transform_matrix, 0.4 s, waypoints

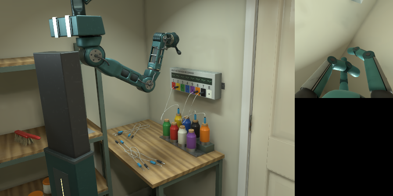R 679 -68 701, 80 59 -12, -60 80 -1, 29, tips 0 29 106, 17 10 153, -17 10 153. Base. Camera -727 -948 755, 77 59 -25, 60 -80 -5
matrix: -0.091 -0.597 0.797 0.679 -0.079 0.802 0.592 -0.068 -0.993 -0.009 -0.120 0.701; gripper: 0.029; thumb: 0.000 0.029 0.106; index: 0.017 0.010 0.153; middle: -0.017 0.010 0.153
base: 0.000 0.000 0.000

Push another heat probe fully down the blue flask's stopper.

matrix: -0.396 -0.376 0.838 0.644 -0.131 0.926 0.353 -0.077 -0.909 0.030 -0.416 0.548; thumb: 0.000 0.029 0.107
